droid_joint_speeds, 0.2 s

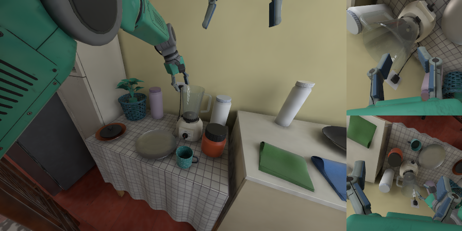R joints 154 -12 31 47 -4 -105 32, 473 -34 1286, 0 0 -100, 0 100 0, 116. L joints 136 -15 -8 58 35 -61 41, 695 122 1079, 31 -29 -91, -66 62 -42, 50. Torso joints 228. Camera 131 23 1254, 83 21 -52, 25 -97 0

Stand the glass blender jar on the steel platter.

[-0.01, 0.00, 0.00, -0.02, 0.00, -0.01, 0.00, 0.00, -0.11, -0.01, 0.02, 0.01, 0.01, 0.13, -0.03, 0.57, 0.000]
